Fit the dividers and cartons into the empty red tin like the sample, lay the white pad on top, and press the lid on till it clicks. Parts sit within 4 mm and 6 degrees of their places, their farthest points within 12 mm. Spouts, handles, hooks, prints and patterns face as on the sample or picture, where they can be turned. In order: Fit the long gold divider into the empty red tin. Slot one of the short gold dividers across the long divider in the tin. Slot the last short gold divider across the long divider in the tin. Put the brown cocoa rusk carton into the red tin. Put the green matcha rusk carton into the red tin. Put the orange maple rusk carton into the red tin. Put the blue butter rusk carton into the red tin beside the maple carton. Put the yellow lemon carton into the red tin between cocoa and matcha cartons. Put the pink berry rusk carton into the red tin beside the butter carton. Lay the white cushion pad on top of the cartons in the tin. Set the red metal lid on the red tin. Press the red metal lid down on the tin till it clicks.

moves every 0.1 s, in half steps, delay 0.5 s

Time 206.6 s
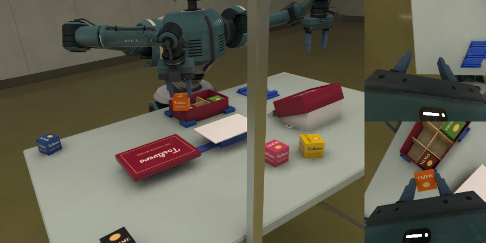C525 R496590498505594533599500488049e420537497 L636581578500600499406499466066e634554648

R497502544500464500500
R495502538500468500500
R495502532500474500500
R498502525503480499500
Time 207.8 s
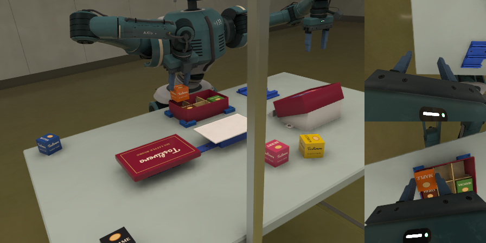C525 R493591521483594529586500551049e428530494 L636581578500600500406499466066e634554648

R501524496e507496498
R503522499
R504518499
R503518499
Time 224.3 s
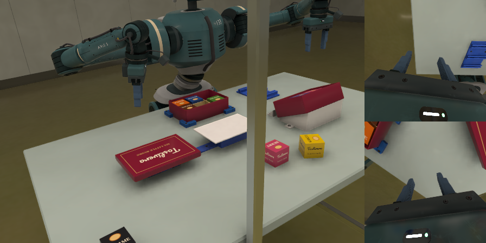C525 R462589486490599503506504400058e402559512 L636581578500600499406499466066e634554648

R537504473492466504500e530504468
R537502473492466506500e530496468
R535500474491468507500e530492470
R533496473489468507500e531488473
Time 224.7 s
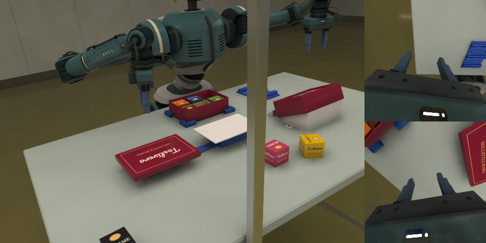C525 R468593480493600500526502403058e406564507 L636581578500600499406499466066e634555648

R530492475488468509500e530484475
R528490474488470511500e525478477
R524488474487474512500e524472479
R521486476489476513500e526476480
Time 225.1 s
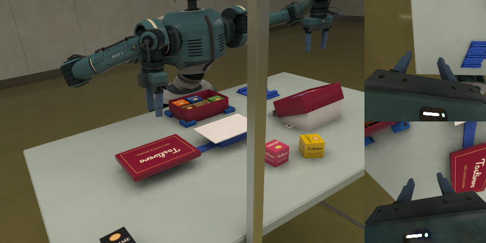C525 R475595475492599494546498411058e413565500 L636581578500600499406500466066e634555648

R519484477489478513500e522476485 Le500498500
R514486479490482511500e519474490
R511486481490484511500e516476491
R508486484492486510500e515478493
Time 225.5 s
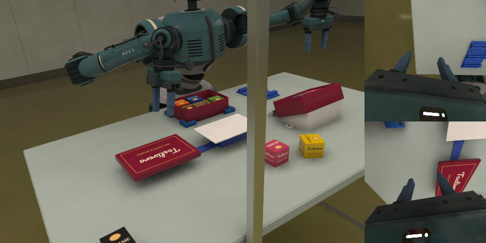C525 R482593469488598483568495427058e419562494 L636581578500600499406499466066e634555648

R507486487492488510500e513480494
R504490489493492508500e508484496
R503492491496494505500
hold
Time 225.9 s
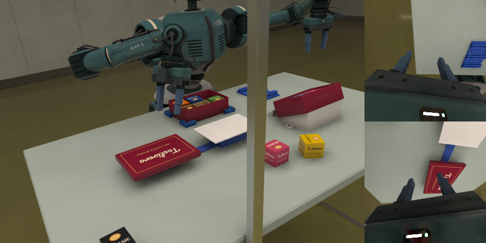C525 R486590464483595473578497438058e424556491 L636581578500600500406499466066e634555648

R501498498499498502500
hold
hold
R508496496498500499500
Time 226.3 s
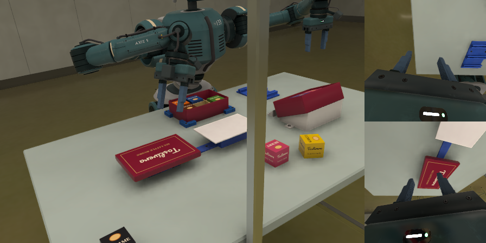C525 R487587461478591465584499446058e427552490 L636582578500600500406499466066e634555648

R522492493497498501500e518484491
R549496488495492502500e538470484
R572500481492488504500e561462477
R592508475492486504500e582472472
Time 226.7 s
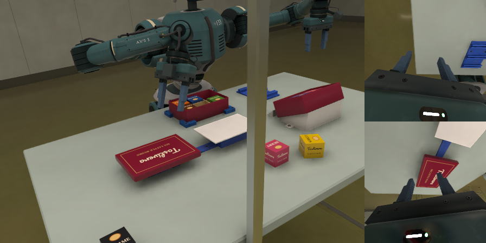C525 R488587460478591464585500448058e427551489 L636581578500600499406499466066e634555648

R602512470490484505500
R606514470490482505500
R605514471490482503500
R605516471489484502500
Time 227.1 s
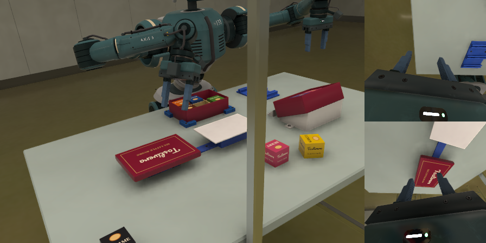C525 R493586459478590462587500450058e432548487 L636581578500600499406499466066e634555648

R605516471489484502500
R607516472489482502500
R608514470489482502500
R606516470489482502500e593508512
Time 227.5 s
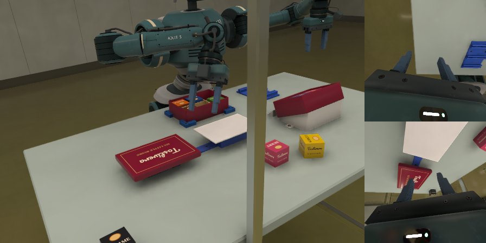C525 R514588453479586454592500460058e450544482 L636581578500600500406500466066e634555648

R608516470489482502500
R607516472489484500500
R605516473489484500500
R596514474489484500500
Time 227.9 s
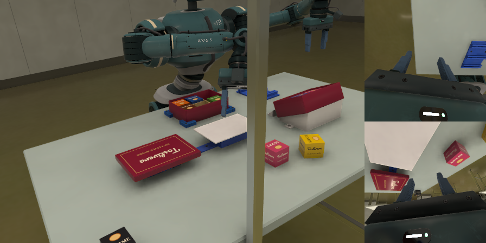C525 R536591447483582445596500471058e471545480 L636581578500600500406500466066e634555648

R586514477489484500500
R571514480492488499500
R554514485494492498500
R536512489496494499500
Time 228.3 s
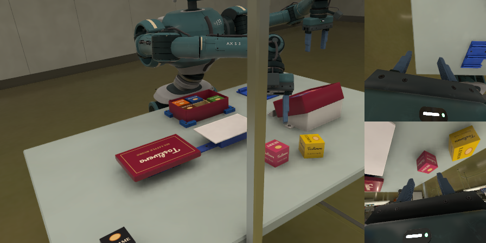C525 R556594441488577438598500481058e491548484 L636581578500600500406500466066e634555648

R519510494
R508506496
hold
hold
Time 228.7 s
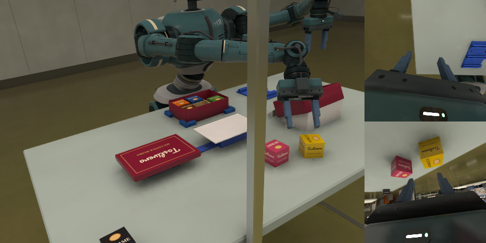C525 R576596436494573431600500492058e508552492 L636581578500600500406500466066e634555648

hold
R498506506
R499514510
R499526508
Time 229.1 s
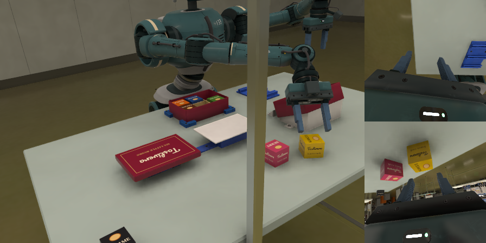C525 R582599434497571430600500495058e513555495 L636581578500600500406499466066e634555648

R499532504
R499526502
R499516502
hold
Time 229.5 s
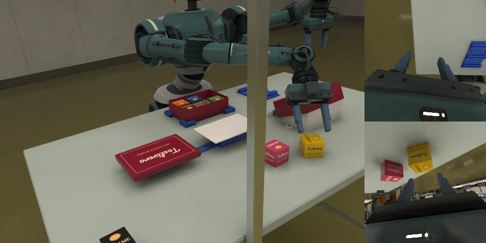C525 R582600435497571430600499495058e513555495 L636581578500600499406499466066e634555648

R500504500
hold
R500500500500500500497
R500500500500500500496
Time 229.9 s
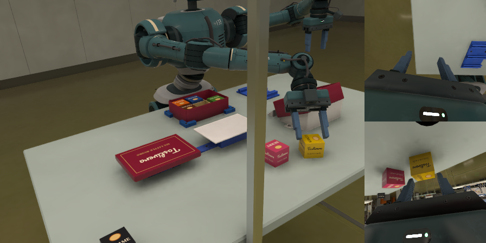C525 R582605435497571430600500495058e513558495 L636581578500600500406499466066e634555648

hold
R500500500500500500497
hold
R500500500500500500497
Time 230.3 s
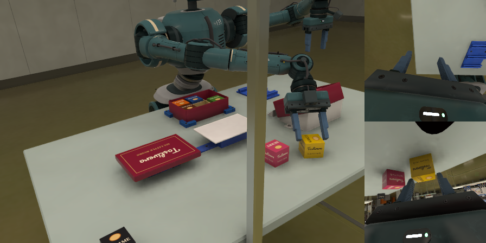C525 R582606435497571430600500495057e513558495 L636581578500600499406499466066e634555648

hold
hold
hold
hold
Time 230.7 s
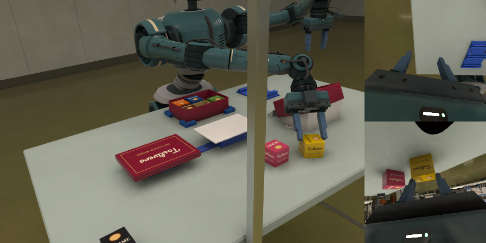C525 R582606435497571430600500495051e513558495 L636581578500600499406499466066e634555648

R500488500
R499472502
R494446506500502500500
R486428516500506500500
R465434541500514500500
R441454564500524500500e461462478
R427476576500530500500e457468478
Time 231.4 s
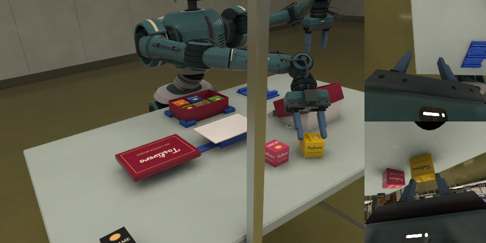C525 R582604435497571430600499495049e512558495 L636582578500600500406499466066e634555648

R422490583500532500500
R423500585500532500500e469480487
R423502587502532501500e472462494
R421500587502534501500e482450502
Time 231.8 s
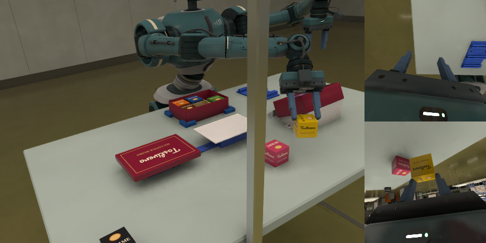C525 R577591442492571430599499488049e509551492 L636582578500600499406499466066e634555648

R421500587502534501500e484440509
R423502587502534501500e486436514
R423502587502534501500e491436520
R422500589502534501500e493432527
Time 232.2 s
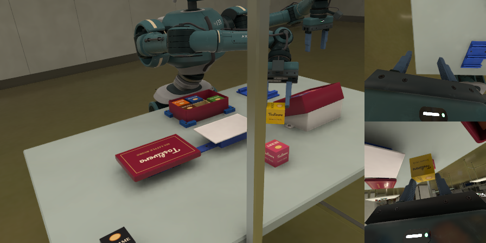C525 R561589459477571433594499467049e500545488 L636582578500600500406499466066e634555648

R422500589502532501500e494430534
R422500589500532500500e496426541
R424502590500534500500e497440539
R430502584502532501500e494464523
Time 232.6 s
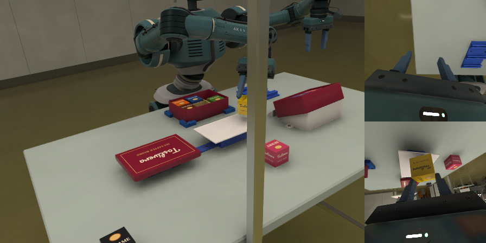C525 R544589478462571441584499446049e496533489 L636581578500600499406499466066e634555648

R438504574502528501500e490482509
R449504560502522501500e492490504
R460506547502518501500e495494502
R474506531502514501500
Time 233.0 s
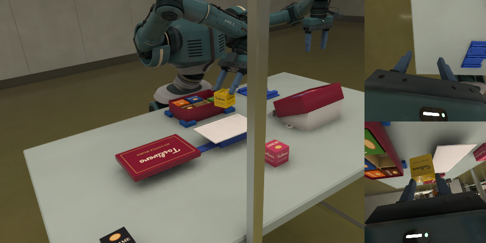C525 R528589496450571450569499428049e494518496 L636581578500600499406499466066e634555648

R485508518
R495506509
hold
R500500500500502500500
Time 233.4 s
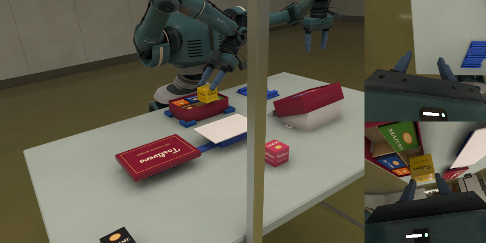C525 R515590511442571460556499417049e492513500 L636581578500600499406499466066e634555648

R500500500
hold
hold
R500508500
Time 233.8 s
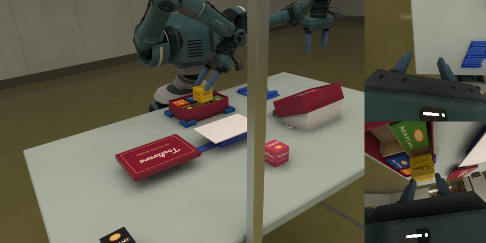C525 R513591514440571463552500414049e492512500 L636581578500600499406499466066e634555648

R498516499
R498522499
R500524500
R499522502
R499518504
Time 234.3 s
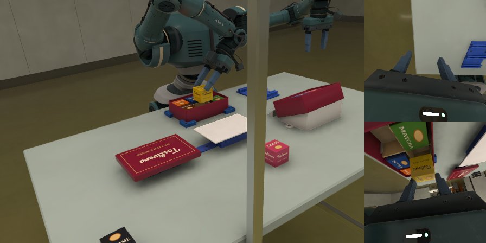C525 R513591514440571464551500414049e492512500 L636581578500600499406499466066e634555648

R499516502
R500518500
R501518498
R501516496
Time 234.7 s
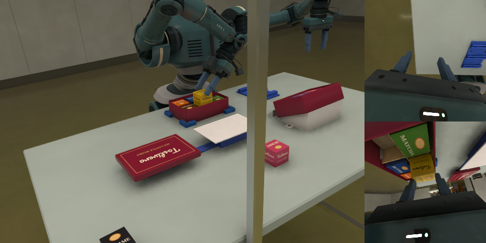C525 R512596514440571464551500414049e494515499 L636581578500600499406499466066e634555648

R503512497
R501506498500500500509
R500502500
hold
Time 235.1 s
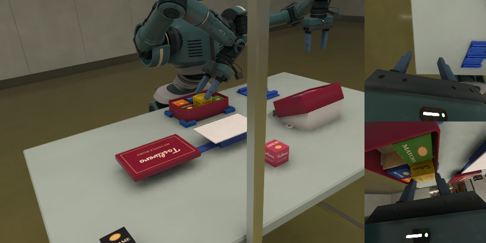C525 R512599514439571464551500414049e496517498 L636581578500600499406499466066e634555648

hold
hold
hold
R501492496501502498500
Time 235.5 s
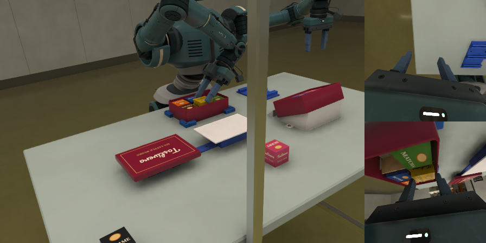C525 R513601514440571464551500414051e497519498 L636581578500600499406499466066e634555648

R506486489503506497500
R513486475505514491500
R518490462507520487500
R523494453505526485500e461500484
R527496448506530483500e465504484
R529498447507532481500e466510482
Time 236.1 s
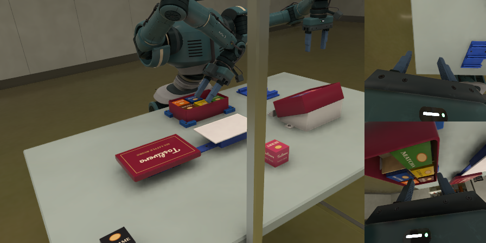C525 R513601514440571464550500414058e497518497 L636582578500600499406499466066e634555648

R528500444505532480500
R530502445502530482500
R530502445502530482500
R530502445501530479500
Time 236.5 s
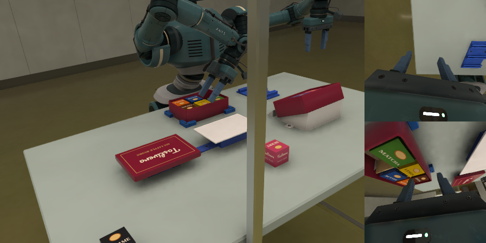C525 R516599506442578476538500407058e489518494 L636582578500600499406499466066e634555648

R530502445499530478500e484512490
R533500444498530480500e490510492
R533500444498532480500e494514492
R533502442497532480500e494516492
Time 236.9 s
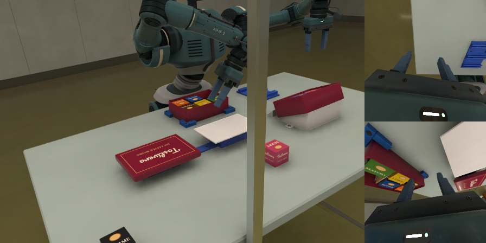C525 R523598495449586492515500401058e483521490 L636582578500600499406499466066e634555648

R531500441494530481500e496516492
R531500441494530481500e500514494
R531500441494530481500e502514494
R531500441492532480500e506512496
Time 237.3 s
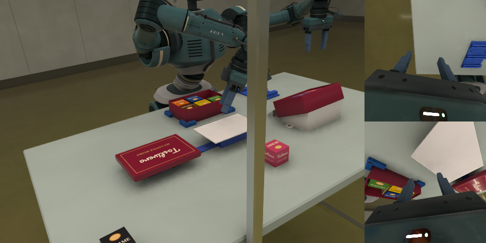C525 R529598483462592503493500400058e480524488 L636581578500600499406499466066e634555648

R531500441491532482500
R532500439489530483500
R533500437487530483500
R530500439487530483500
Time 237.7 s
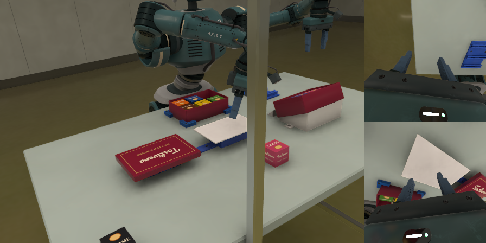C525 R536598470477597507470500405058e479528486 L636581578500600499406499466066e634555648

R530498439487530483500e520510498
R533498437486530485500e525510502
R530500439486530486500e529514502
R526502444485528488500e525516502
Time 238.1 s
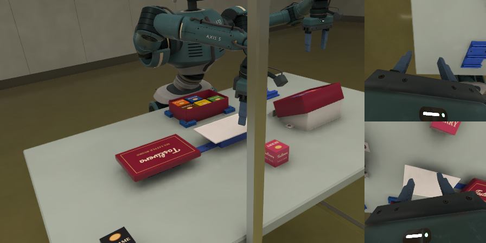C525 R543598457491599505448500414058e481531485 L636581578500600499406499466066e634555648

R522500449487526489500e525516502
R519500458488520492500e522512504
R516502467491516495500
R512504479495510496500
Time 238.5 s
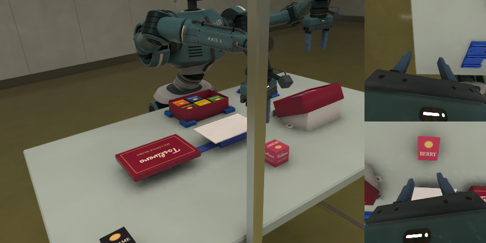C525 R550598444504600497430500428058e485534485 L636581578500600499406499466066e634555648

R507506487497506497500
R502504494
hold
hold
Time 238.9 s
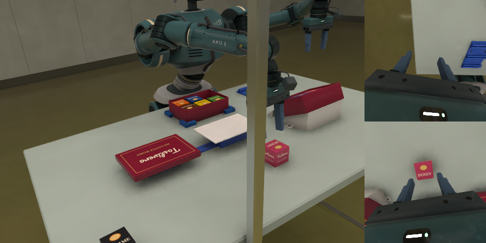C525 R555598433510599486418500443058e491537486 L636581578500600499406499466066e634555648

hold
R501508503
R502516505500502500500
R502528507
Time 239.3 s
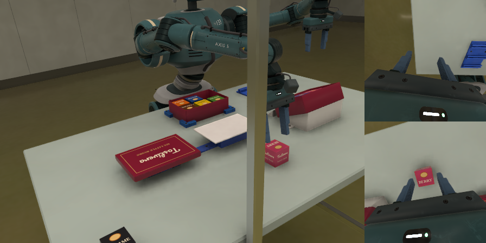C525 R556599430511598483415500447058e493539486 L636581578500600499406499466066e634555648

R502532505
R501526503
R500516500
R500508500
hold
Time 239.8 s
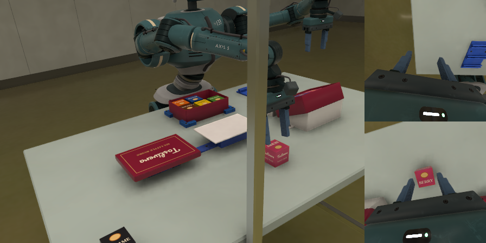C525 R557601430511598483415500448058e493540486 L636581578500600499406499466066e634555648

hold
R500500500500500500497
R500500500500500500496
hold
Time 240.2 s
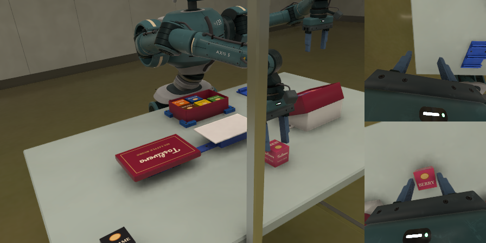C525 R557606431511598483414500448058e493542486 L636581578500600499406499466066e634555648

R500500500500500500497
hold
R500500500500500500497
hold
hold
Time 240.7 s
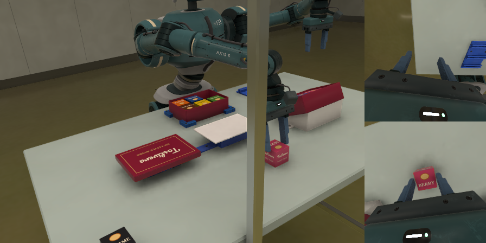C525 R557606431511598483414500448054e493542486 L636581578500600499406499466066e634555648

hold
hold
R500488500
R500472500
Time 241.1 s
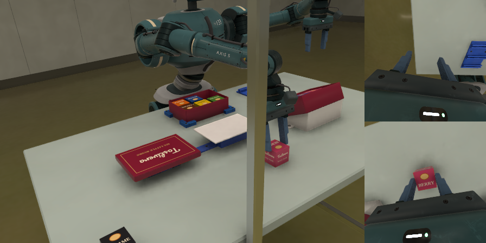C525 R557606431511598483414500448049e493542486 L636581578500600499406499466066e634555648

R499446502
R500424506
R502408518
R505402534
R506412555e483434519
R510428574500502500500e476434521
